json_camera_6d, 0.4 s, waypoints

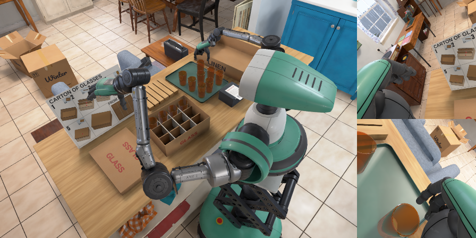R 156 -405 1551, 6 66 75, -95 -19 24, 45, tips 15 6 125, 15 88 126, 7 43 74, -9 40 66, -21 39 59. L -247 -67 840, -20 56 80, 90 42 -7, 96, tips 15 12 123, 21 -106 124, 4 -106 125, -13 -107 122, -28 -104 102. Base. Camera 1029, -5 -66 -75
{"right": {"position": [0.156, -0.405, 1.551], "rotation": [-0.303, 0.728, -0.614, -0.951, -0.190, 0.244], "gripper": 0.045, "thumb": [0.015, 0.006, 0.125], "index": [0.015, 0.088, 0.126], "middle": [0.007, 0.043, 0.074], "ring": [-0.009, 0.040, 0.066], "little": [-0.021, 0.039, 0.059]}, "left": {"position": [-0.247, -0.067, 0.840], "rotation": [0.383, -0.711, 0.589, 0.902, 0.425, -0.074], "gripper": 0.096, "thumb": [0.015, 0.012, 0.123], "index": [0.021, -0.106, 0.124], "middle": [0.004, -0.106, 0.125], "ring": [-0.013, -0.107, 0.122], "little": [-0.028, -0.104, 0.102]}, "base": [0.000, 0.000, 0.000]}

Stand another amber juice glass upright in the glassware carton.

{"right": {"position": [0.151, -0.385, 1.571], "rotation": [-0.303, 0.730, -0.613, -0.951, -0.191, 0.242], "gripper": 0.036, "thumb": [0.015, 0.012, 0.125], "index": [0.015, 0.081, 0.126], "middle": [0.007, 0.043, 0.073], "ring": [-0.009, 0.040, 0.067], "little": [-0.021, 0.039, 0.059]}, "left": {"position": [-0.247, -0.067, 0.839], "rotation": [0.383, -0.711, 0.589, 0.902, 0.425, -0.074], "gripper": 0.096, "thumb": [0.015, 0.012, 0.123], "index": [0.021, -0.106, 0.124], "middle": [0.004, -0.106, 0.125], "ring": [-0.013, -0.107, 0.122], "little": [-0.028, -0.104, 0.102]}, "base": [0.000, 0.000, 0.000]}
